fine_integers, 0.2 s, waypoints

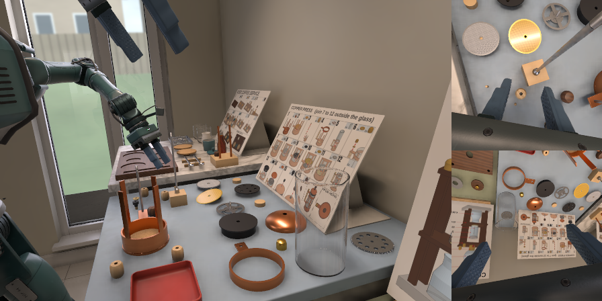R 393 -254 414, 50 24 -83, -44 90 0, 110. L 411 211 127, 44 -25 -86, -50 -87 0, 44. Base. Camera 367 -678 367, 26 93 -24, 96 -29 -6
39290,-25366,41404,-5847,24989,1699,11000,41116,21108,12666,28065,-7491,7649,4450,0,0,0

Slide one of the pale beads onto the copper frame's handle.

39269,-25357,41414,-5850,24987,1696,11000,41028,21057,7565,28062,-7517,7672,4450,11,9,-1
